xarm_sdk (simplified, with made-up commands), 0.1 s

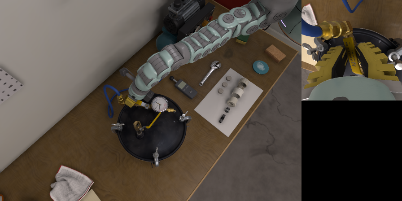R 778 220 378, 39 4 -92, -53 -81 -26, 16. Camera 736 533 1112, -4 -38 -92, -99 11 0
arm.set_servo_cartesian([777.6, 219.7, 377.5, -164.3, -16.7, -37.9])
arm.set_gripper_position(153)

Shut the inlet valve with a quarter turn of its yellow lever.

arm.set_servo_cartesian([770.5, 208.2, 379.5, -164.9, -10.3, -46.3])
arm.set_gripper_position(117)
